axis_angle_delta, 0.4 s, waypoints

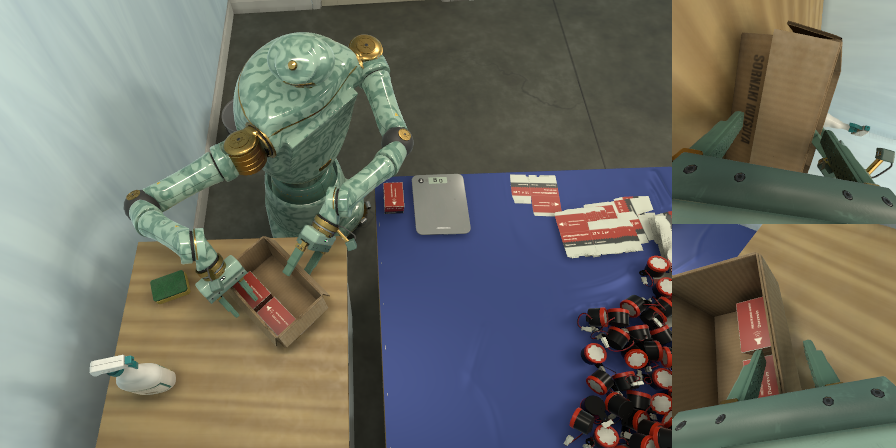R 432 -526 232, 59 -1 -81, -3 -100 0, 49. L 464 -369 224, 12 -89 -45, -1 -45 89, 99. Camera 888 -550 1345, -36 27 -89, 71 70 -7

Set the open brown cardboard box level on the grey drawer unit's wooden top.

right position: -1.3 0.1 4.5; rotation: 0.17 -0.04 0.98 0.4; gripper: 8.9
left position: -0.5 3.7 2.7; rotation: -0.11 -0.78 0.61 0.3; gripper: 11.0
